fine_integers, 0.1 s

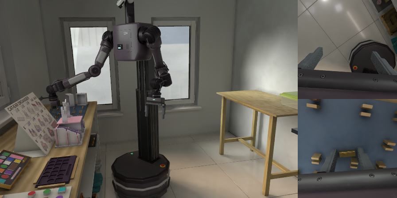R 507 -433 763, 0 0 -100, -45 -89 0, 45. L 245 370 832, 17 3 -99, 17 -99 0, 110. Base. Camera 1285 1210 1251, -74 -63 -22, -64 77 -3
50675,-43317,76306,-30551,7226,-6,4543,24479,36989,83201,-31023,-2683,-2657,11000,0,0,0

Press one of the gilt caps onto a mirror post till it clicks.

50628,-43292,76137,-30549,7241,-14,4543,24474,36982,83201,-31024,-2684,-2640,11000,-17,5,1
